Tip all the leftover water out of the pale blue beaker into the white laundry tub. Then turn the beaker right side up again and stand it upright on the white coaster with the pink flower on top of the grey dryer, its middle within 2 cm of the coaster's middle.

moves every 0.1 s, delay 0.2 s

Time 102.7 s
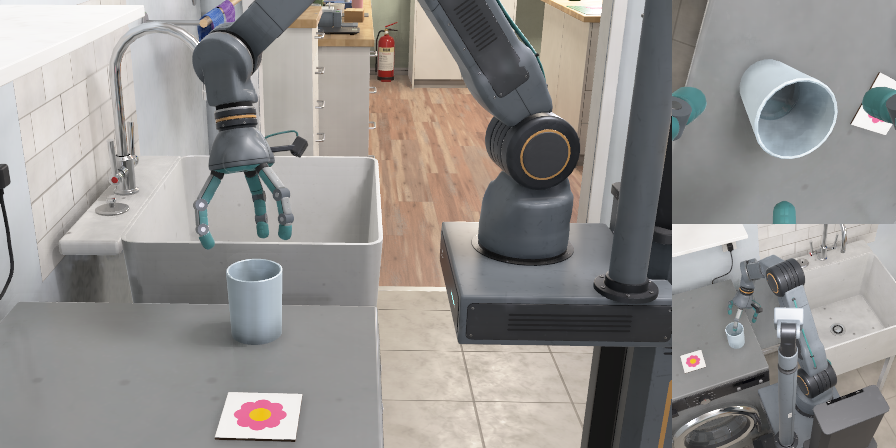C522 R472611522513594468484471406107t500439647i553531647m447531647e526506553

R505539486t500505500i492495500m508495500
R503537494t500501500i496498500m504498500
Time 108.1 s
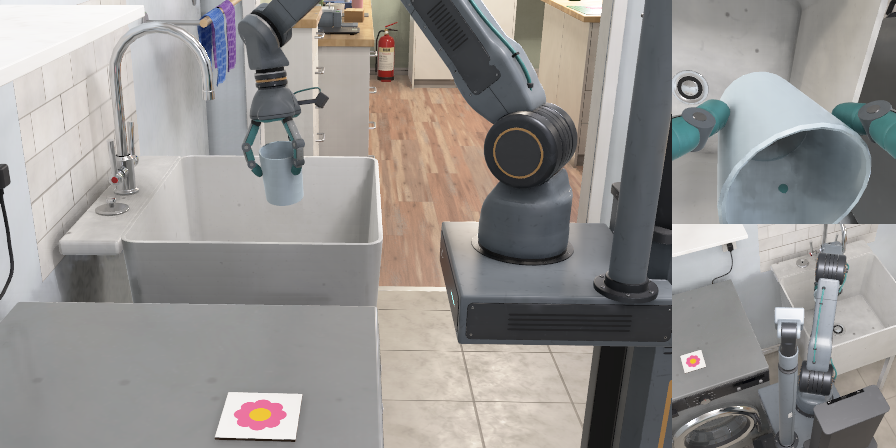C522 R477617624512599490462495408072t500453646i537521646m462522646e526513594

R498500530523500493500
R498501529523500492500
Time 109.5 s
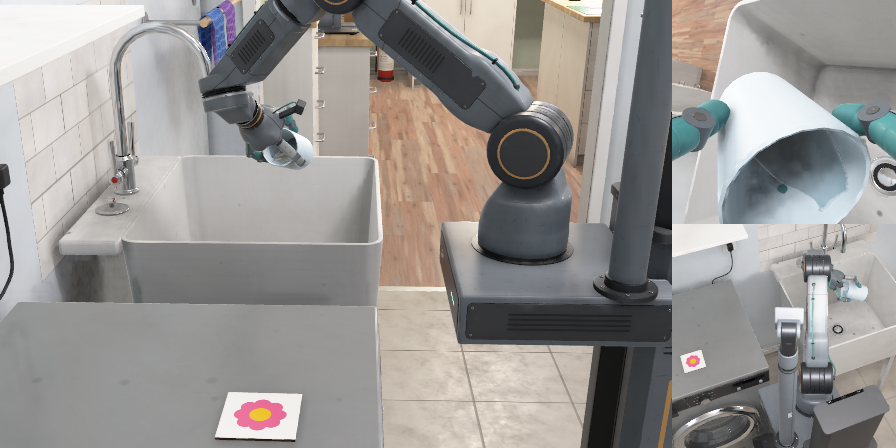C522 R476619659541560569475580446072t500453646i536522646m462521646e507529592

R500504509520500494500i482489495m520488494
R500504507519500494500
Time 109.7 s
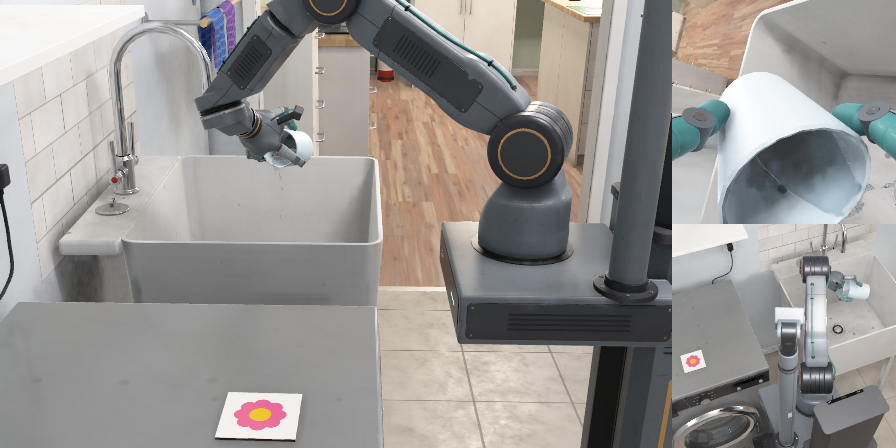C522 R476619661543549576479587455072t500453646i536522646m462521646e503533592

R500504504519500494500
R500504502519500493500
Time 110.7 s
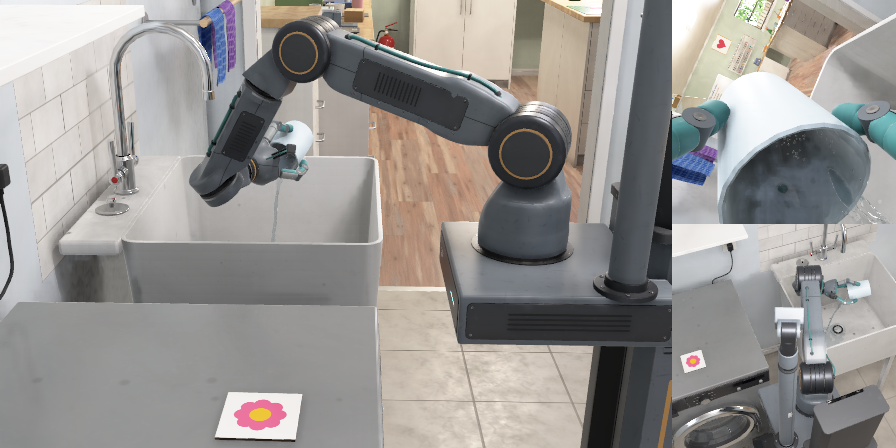C522 R476622664547503588494600500072t500453646i537521646m462521646e491557593

hold
hold
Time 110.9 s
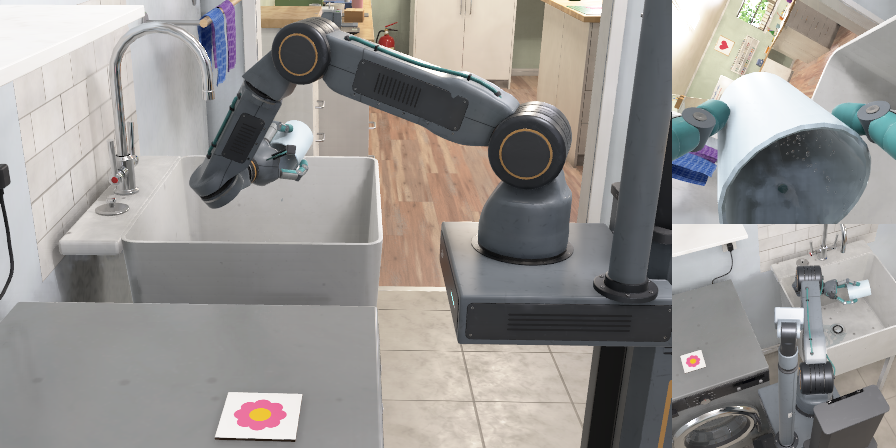C522 R476622664547502588495600501072t500453646i537521646m462521646e491557593

hold
R502499499
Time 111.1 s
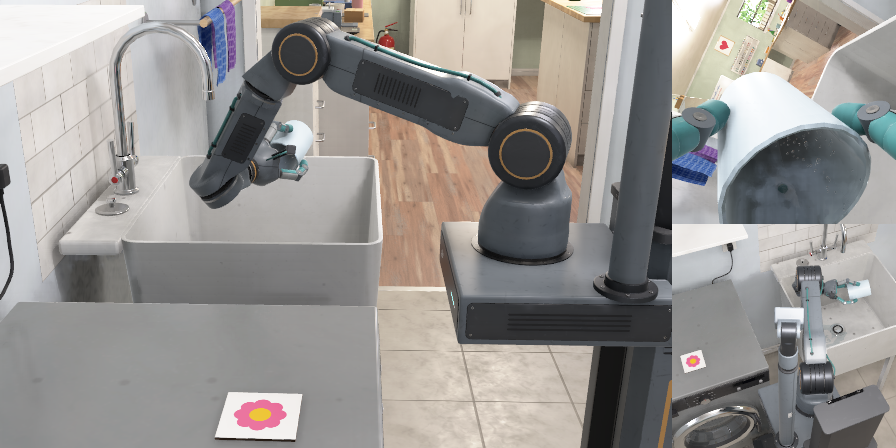C522 R476622664547502588495600501072t500453646i537521646m462521646e491557593

Ri482488496m520489495
hold
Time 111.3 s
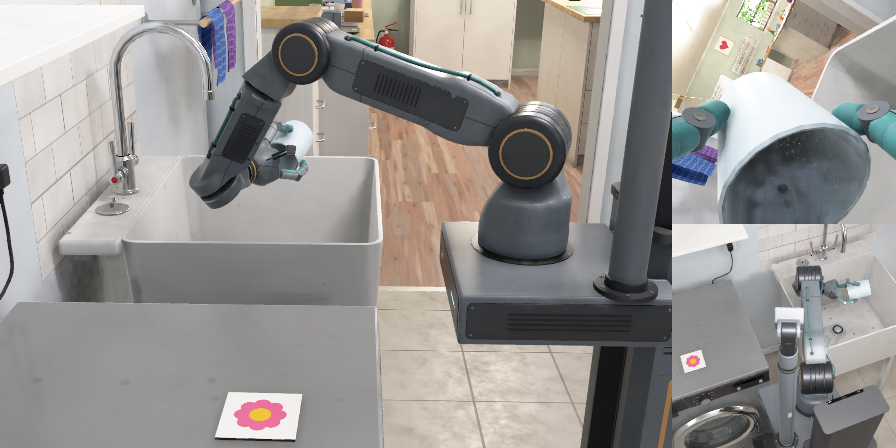C522 R476622664547502588495600501072t500453646i537521646m462521646e491557593

hold
R500498496499500501500
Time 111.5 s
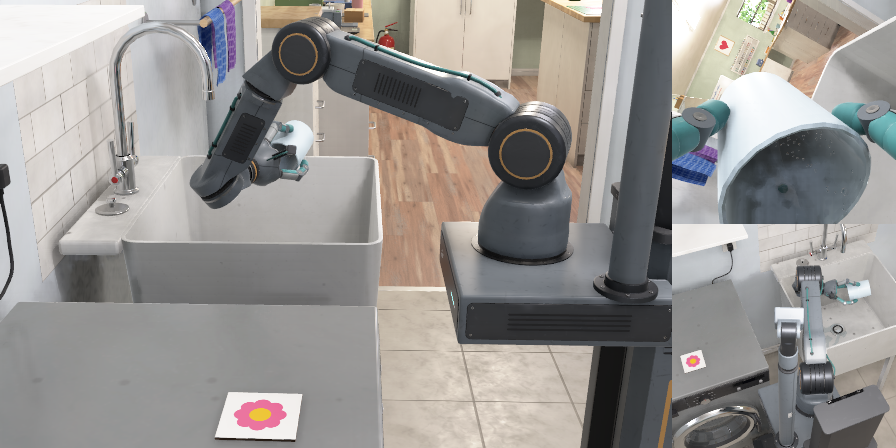C522 R476622664547502588495600501072t500453646i537521646m462522646e491557593

R501498490496500501500
R501496480492500503500
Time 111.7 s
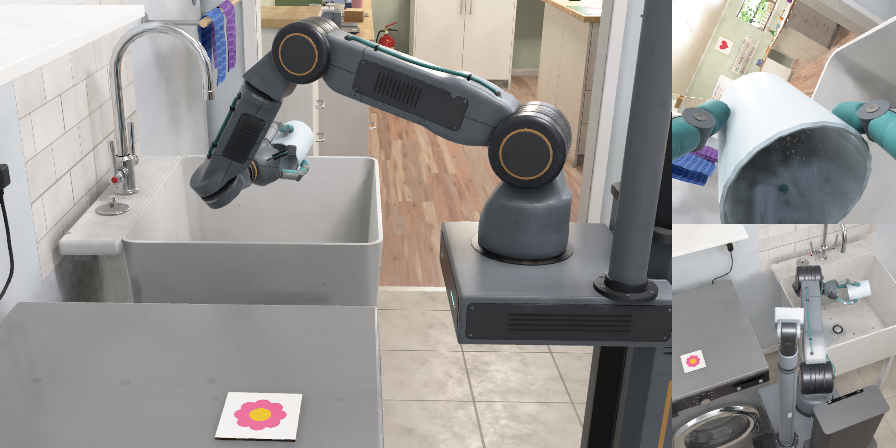C522 R476622664547502588495600501072t500453646i537521646m462522646e491557593

R501495470488500504500
R501494460483500506500
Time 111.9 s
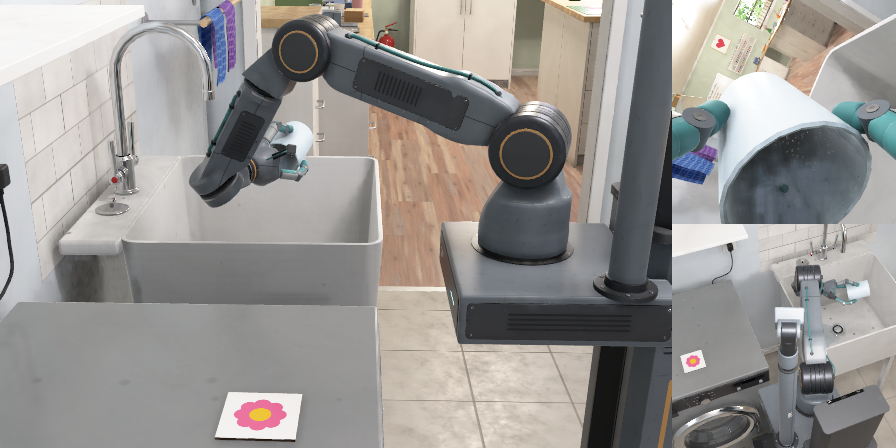C522 R476622662547505588494600498072t500453646i537521647m463522646e491556592

R501494454480500507500
R502493451479500508500
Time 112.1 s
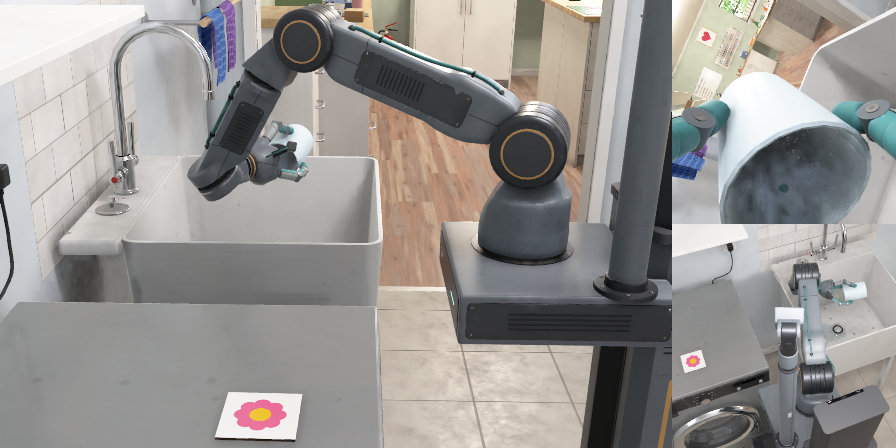C522 R476621657546512588491599491072t500453646i537521647m463522646e492552589

R502493449478500508500
R502493448478500508500i481489495m519487495
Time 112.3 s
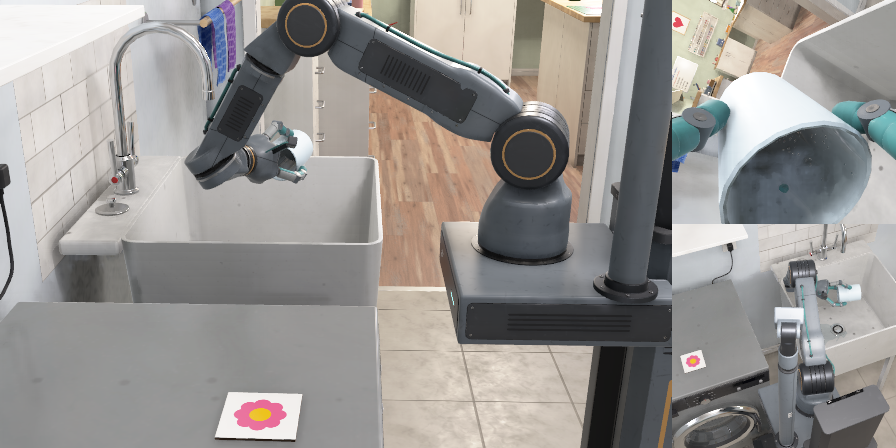C522 R476621649545525586487597479072t500453646i537521647m463522646e494544584

R502493448478500507500
R502494448478500507500
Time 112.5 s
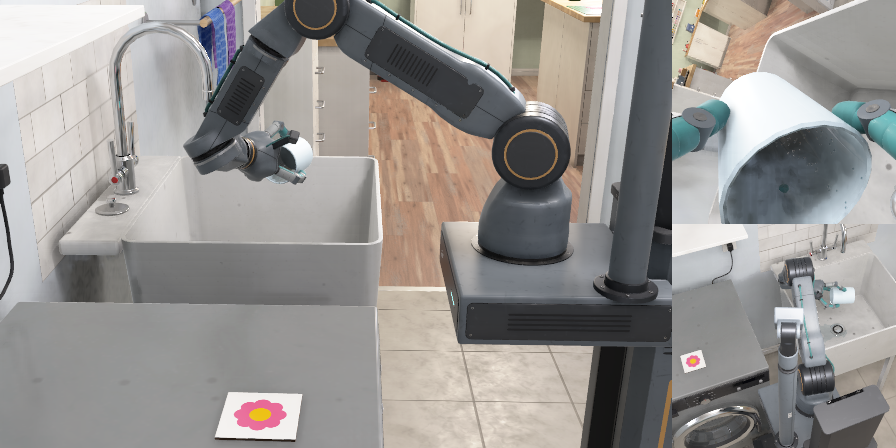C522 R476620640544538582483593467072t500453646i537521647m463522646e497537579

R502494448478500507500
R502494448478500507500
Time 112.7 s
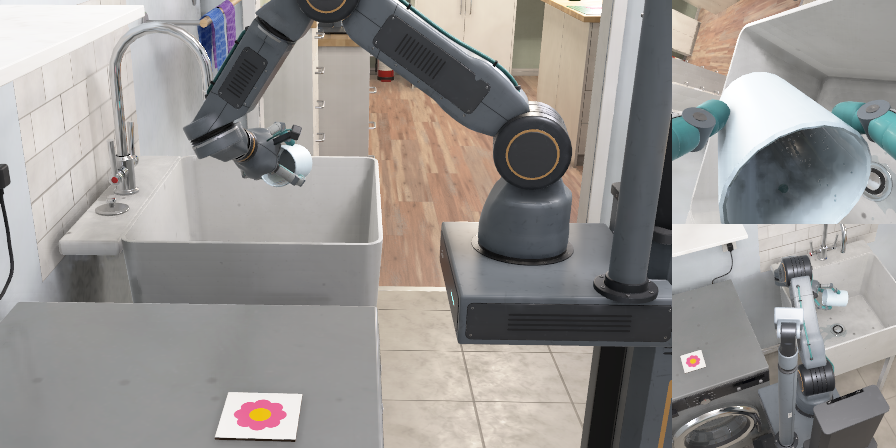C522 R477619630541550576479587455072t500453646i537521647m462522646e501530575

R502494447478500507500
R502494446479500507500
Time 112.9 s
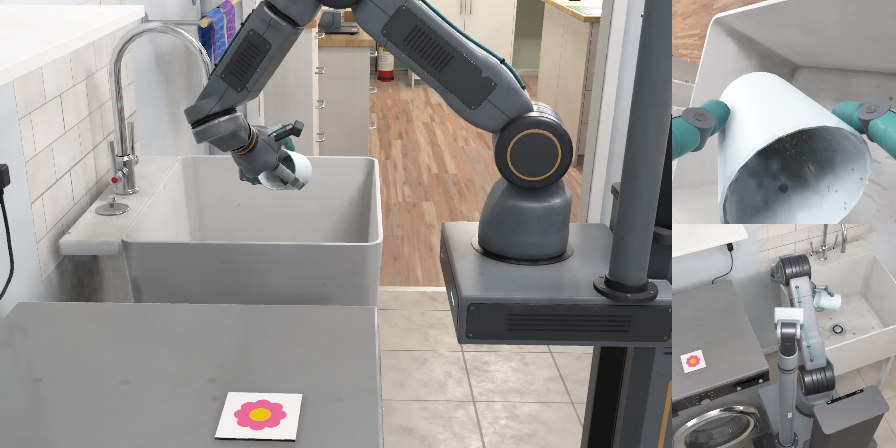C522 R477619621539561569476579444072t500453646i537521647m462522646e505525571

R502494446479500507500
R503495445479499507500
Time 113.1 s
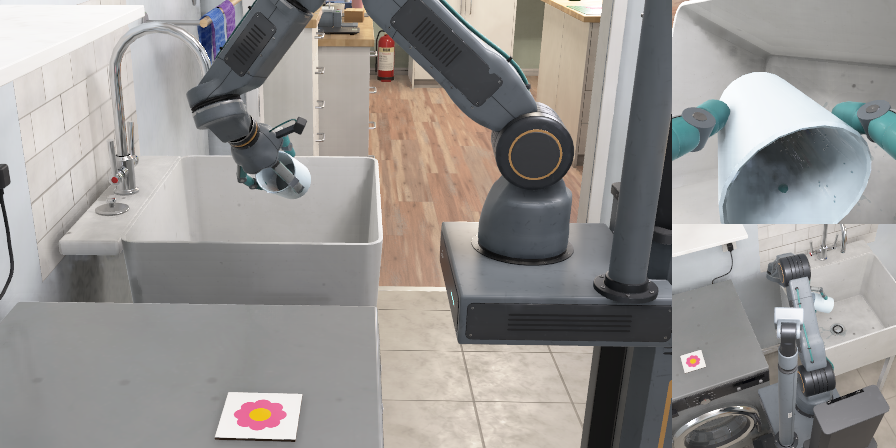C522 R477618611536570561473571435072t500453646i537521647m462521646e509520568

R503495445478499507500
R503496444478499506500
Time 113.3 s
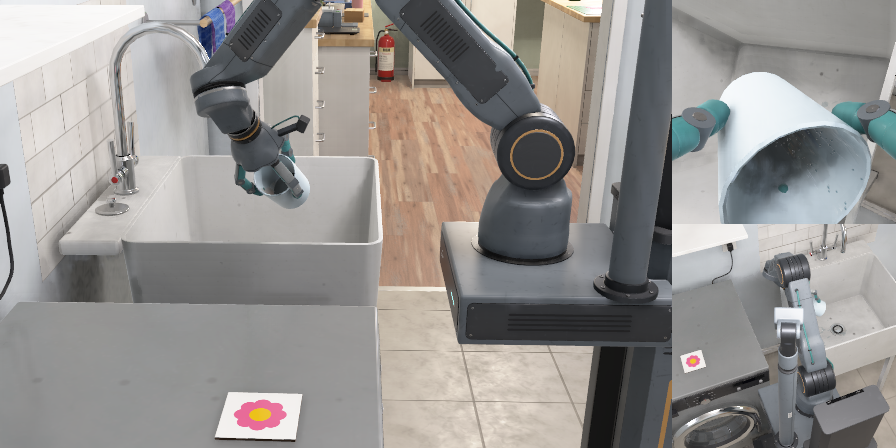C522 R477618604533577555471564429072t500453646i537521647m462521646e513516565

R502496443479499506500
R502497442479499506500
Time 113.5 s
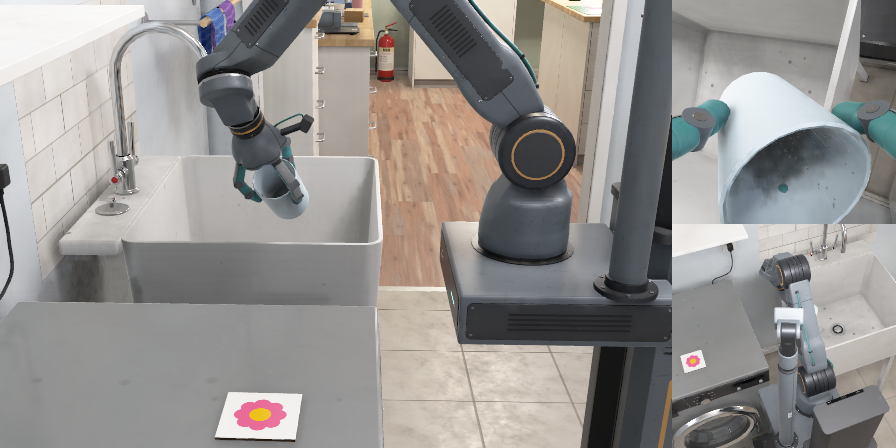C522 R477617592529586542468550419072t500453646i537521647m462521646e517512563

R502497441480499506500
R502497440480499506500
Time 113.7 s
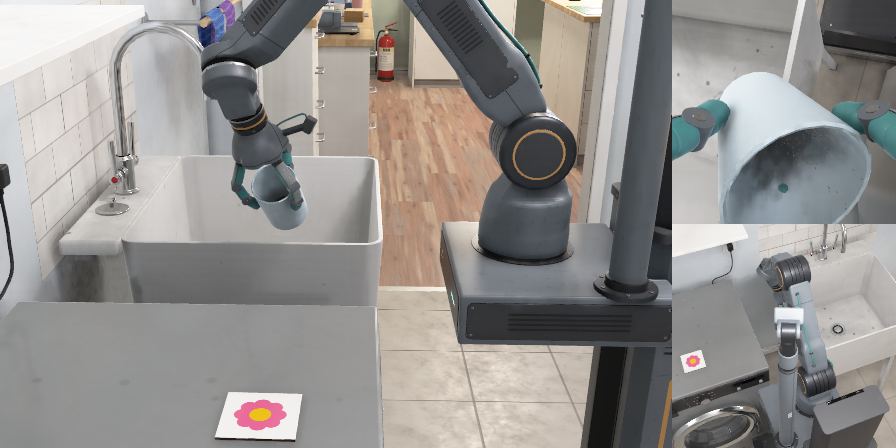C522 R478617581525591532467539414072t500453646i537521647m462521646e521509561

R502498440480499506500
R502498439480499505500
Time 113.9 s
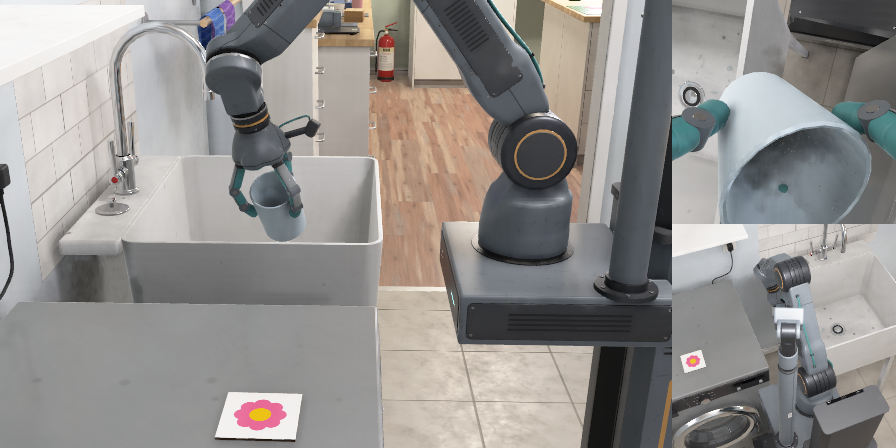C522 R478617571522595521467527410072t500453646i537521647m462521646e524507560

R503499438481499505500
R503500437482499505500
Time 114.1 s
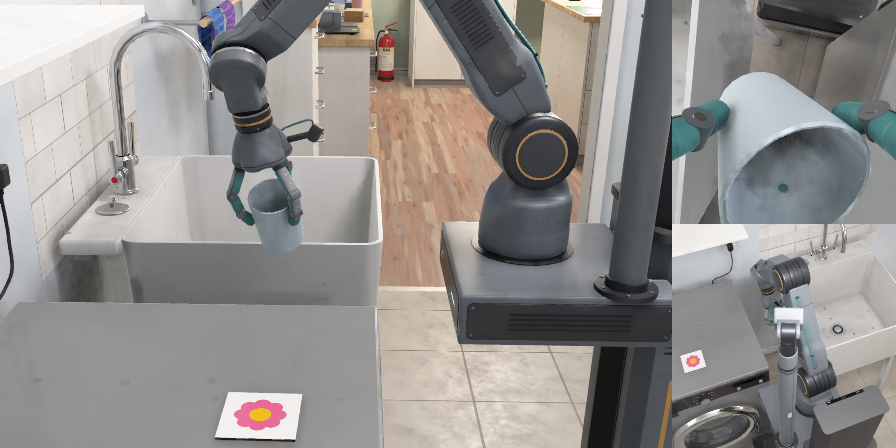C522 R478617560518598510467516407072t500453646i537521647m462521646e526505558

R502500436483499505500
R502500436484499504500
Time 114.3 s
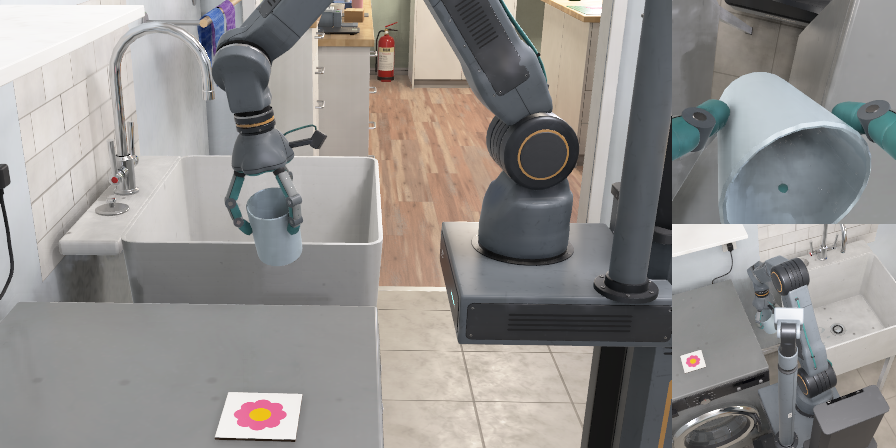C522 R478617548515599500467505406072t500453646i537521647m462521646e528504556

R502500435485498504500
R502501434486498503500
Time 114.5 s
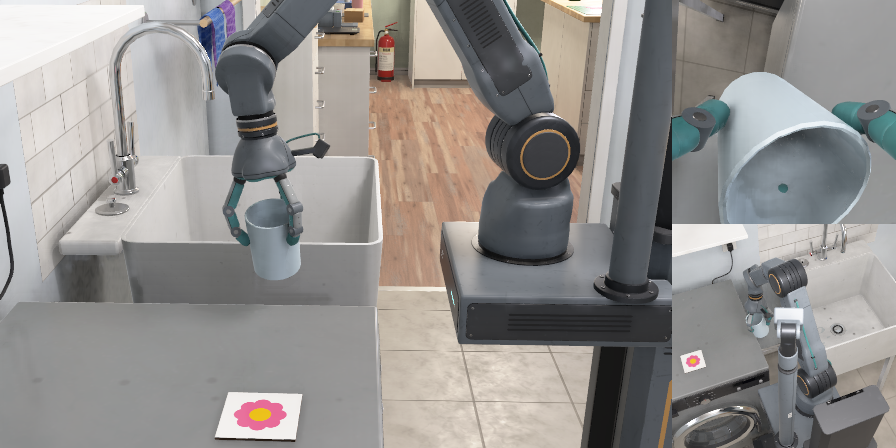C522 R478617537512599490468495406072t500453646i537521647m462521646e529504553

R502502434487499503500
R501502434489499503500
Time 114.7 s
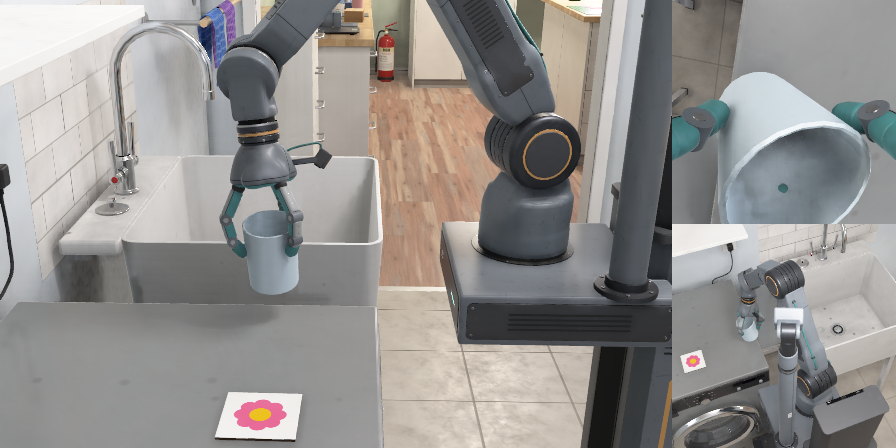C522 R479617525510598482469486406072t500453646i537521647m462521646e530504550

R501502434491499502500
R501501433493499501500
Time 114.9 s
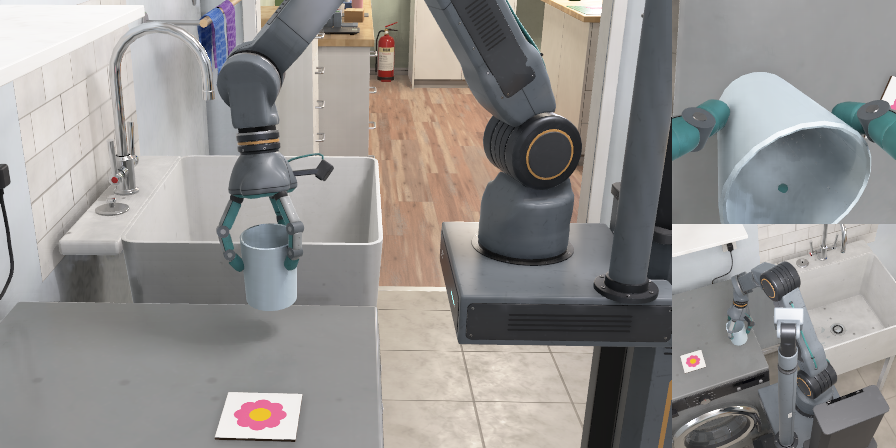C522 R479618513509597476470479407072t500453646i537521647m462521646e530504547

R501501433
R501501433498499501500
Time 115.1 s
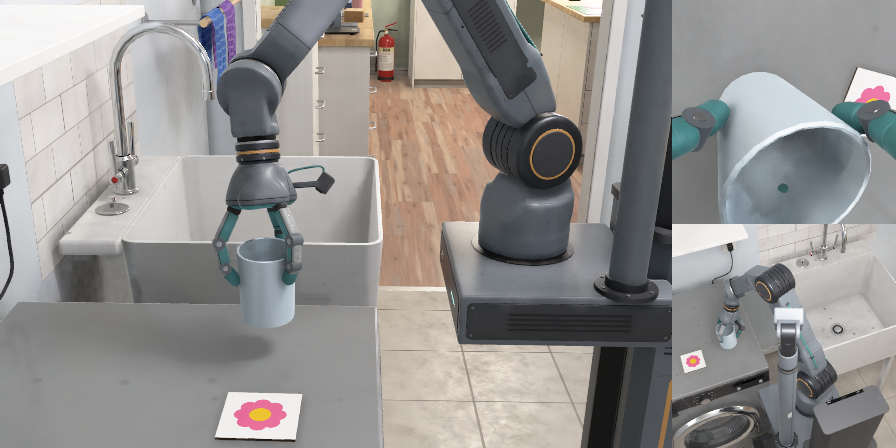C522 R479618502508595471471475408072t500453646i537521647m462521646e529506542

R501502433
R501506436499499500500
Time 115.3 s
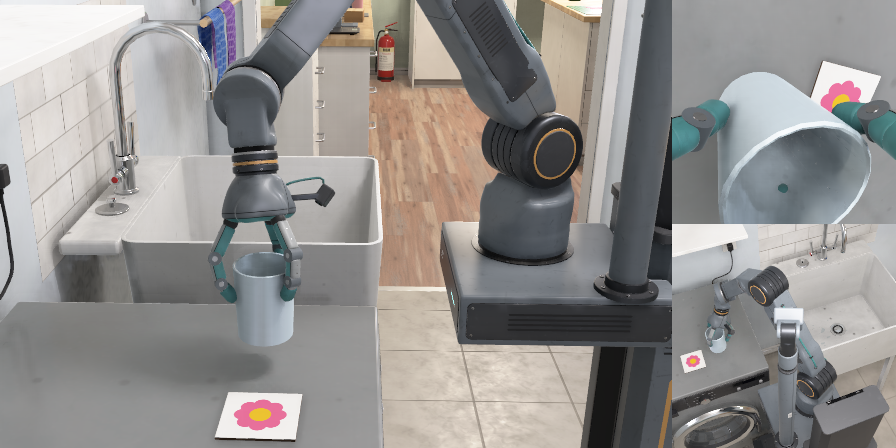C522 R479618490508595469471473408072t500453646i537521647m462521646e528507537

R501511441
R501517455
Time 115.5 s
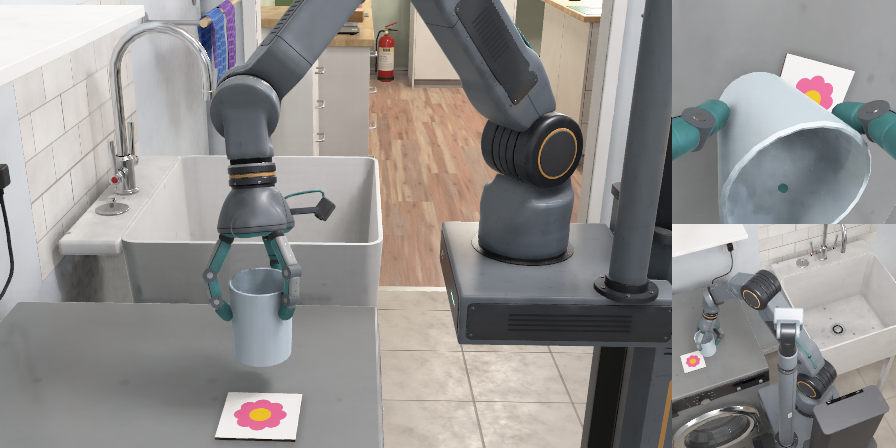C522 R479619478507595469472473408072t500453646i537521647m462521646e528510531

R501521468
R500521482
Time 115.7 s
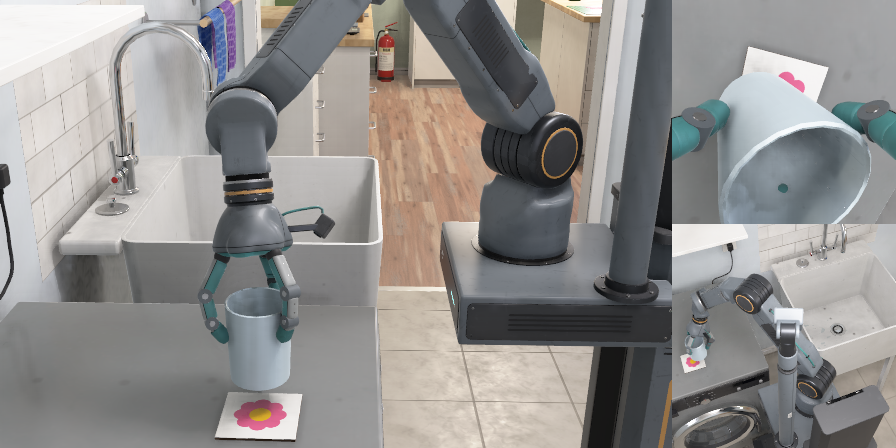C522 R479621468508595469472473408072t500453646i537521647m462521646e526513525

R500519491
R500513497
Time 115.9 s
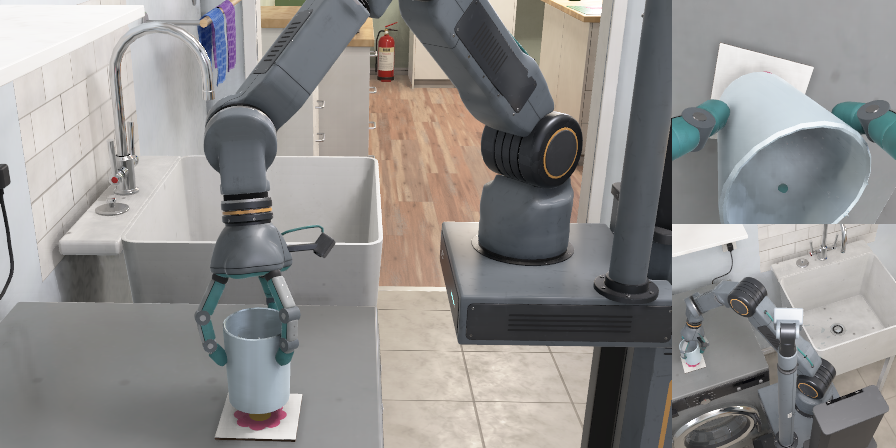C522 R479625463508595469472472408072t500453646i537521647m462521646e525517521

R500508500
R500504501
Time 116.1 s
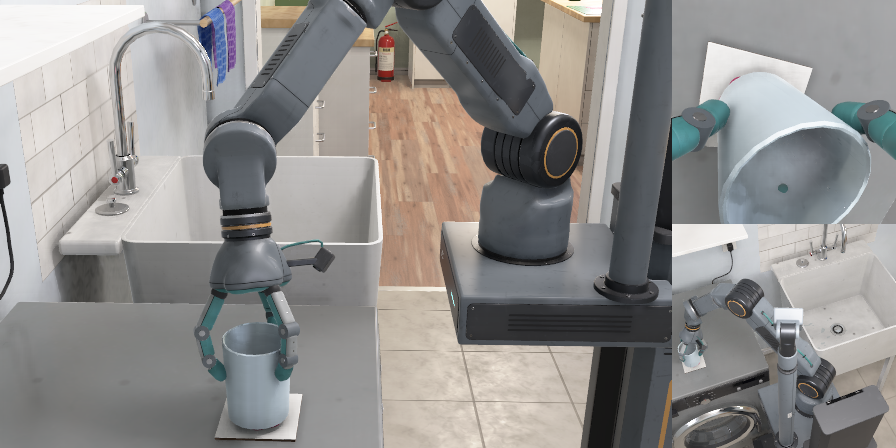C522 R479629461508595469472472408072t500453646i537521647m462521646e523519518

hold
R501501501
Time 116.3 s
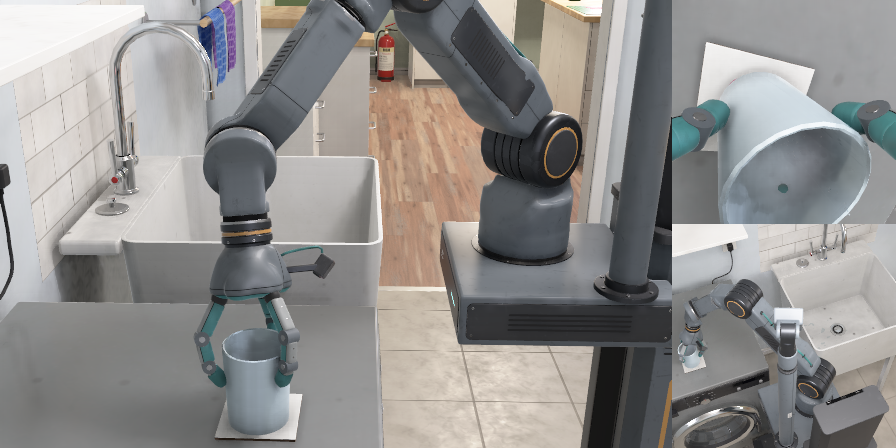C522 R479630461508595469472472408072t500453646i537521646m462521646e522520518

hold
hold
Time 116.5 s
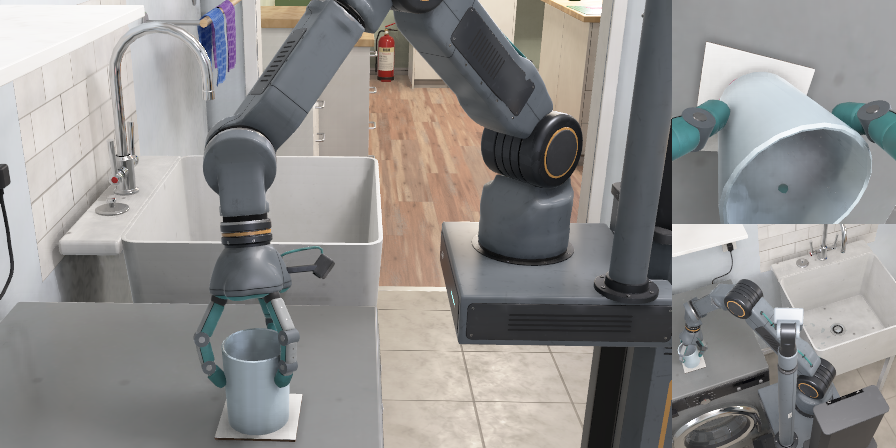C522 R479630461508595469472472408072t500453646i537521646m462521646e522520518

Rt500508499i490494498m510493498
Rt500499500i500500501m501500500
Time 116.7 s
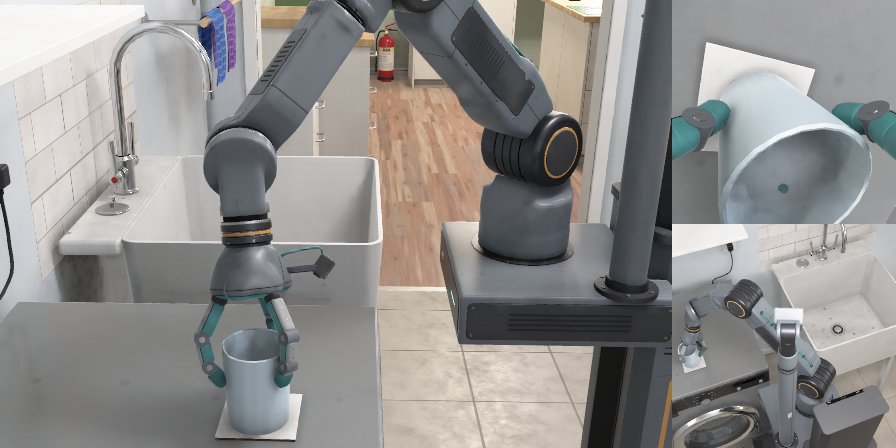C522 R479630461508595469472472408072t500454646i537521646m462522646e522520518

Rt500498500i502501500m498501500
Rt500496500i504502500m497502500
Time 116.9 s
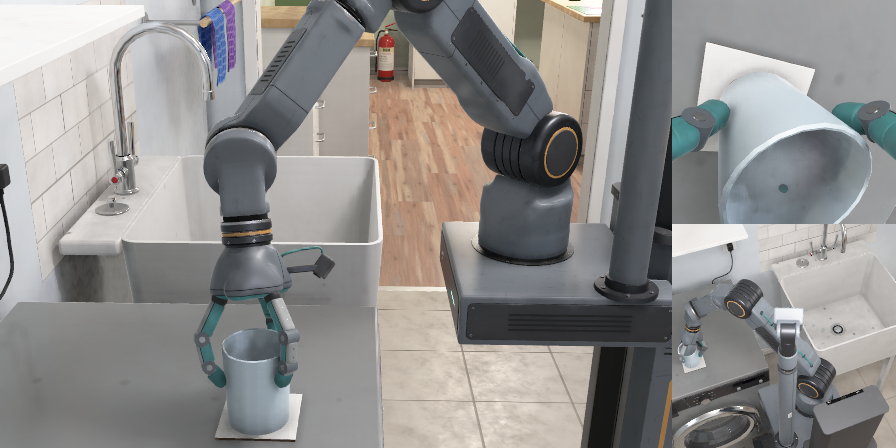C522 R479630461508595469472472408073t500453646i537521646m462522646e522520518

Rt500490500i511506499m490505500
Rt500490500m490506500
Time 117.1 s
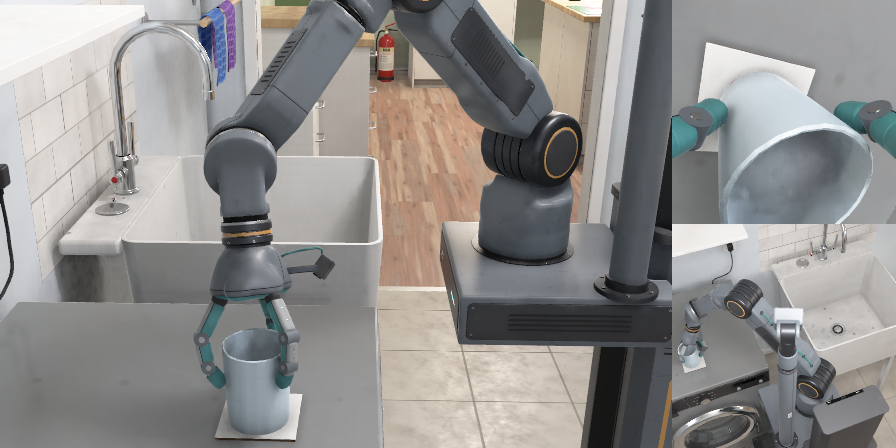C522 R479630461508595469472472408076t500452646i538522647m461523646e522520518

Rt500496500i507504500m493504500
R500499501
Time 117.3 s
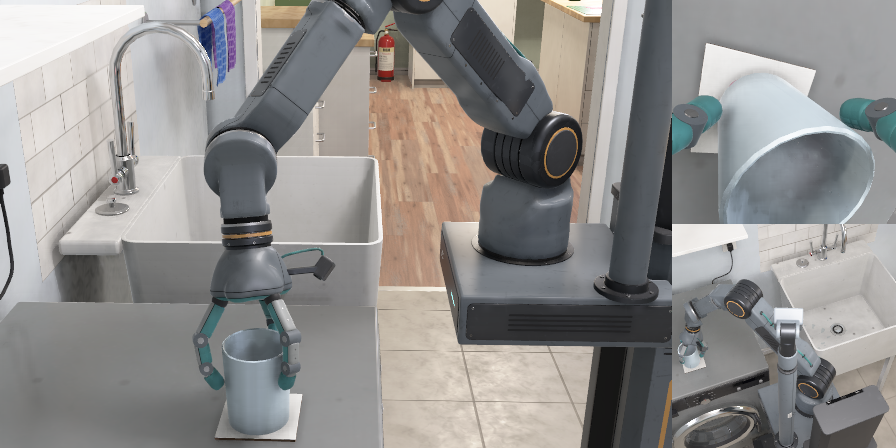C522 R479630461508595469472472408088t500445646i544525647m456525647e522520518

R500497501t500491500i510506500m491505500
R500494502t500479500i519511500m481511500
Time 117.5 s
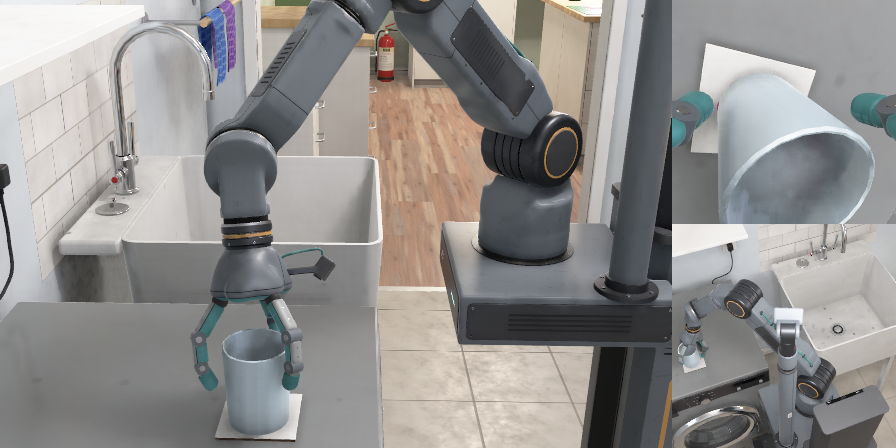C522 R479630461508595469472472408097t500443646i548528646m451528647e522520518

R500486503t500477500i520511500m481511500
R500475504t500486500i514508499m486508499
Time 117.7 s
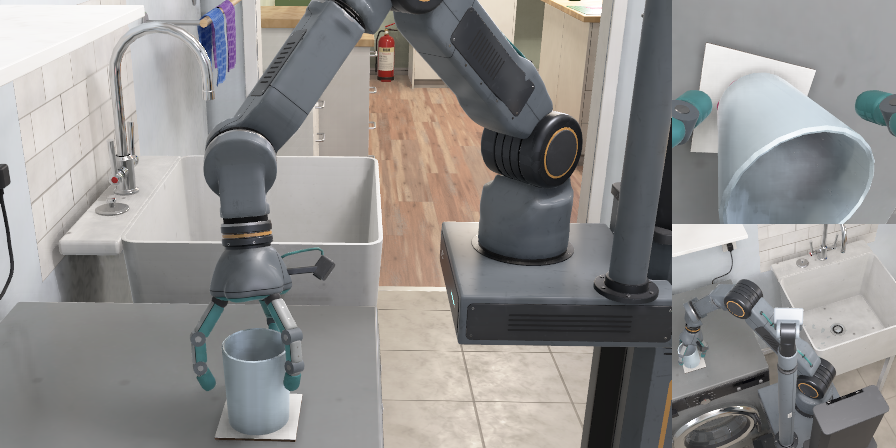C522 R479630461508595469472472408108t500438647i553531647m447531647e522520518

R499463507t500494500
R497453514t500498500m498501500
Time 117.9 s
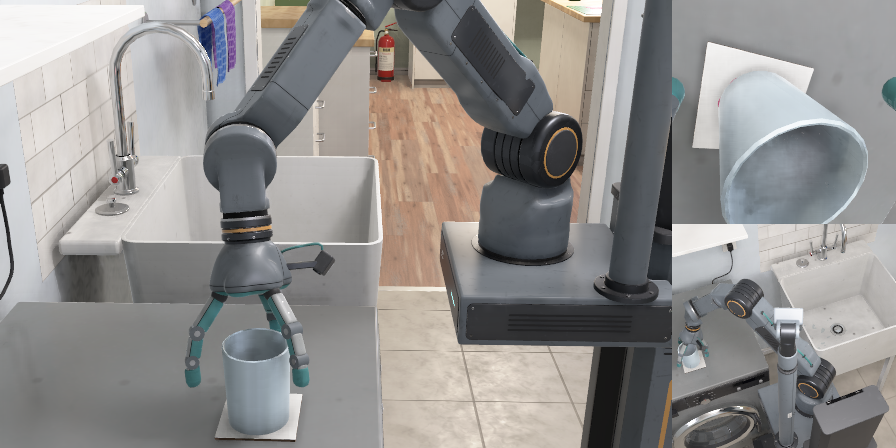C522 R479628461508595469472472408141t500421647i568539647m433539647e523520518

R494451524
R491455534
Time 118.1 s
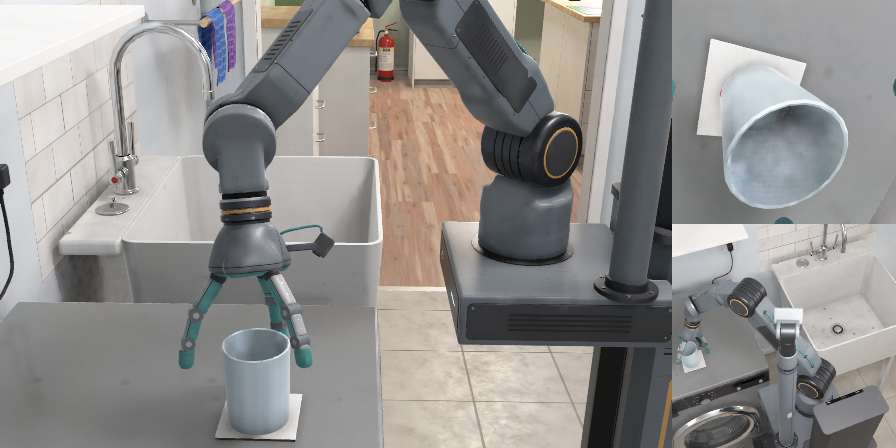C522 R479621462508595469472472408142t500418647i571541646m429541646e525517520

R490463540
R490471542500500500500
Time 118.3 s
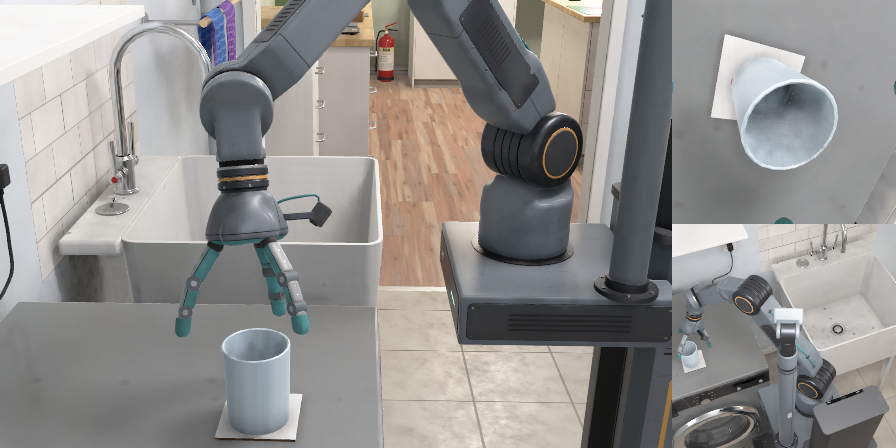C522 R478613467507595468472472408142t500417647i571541646m429541646e527513524

R492478537
R494485528
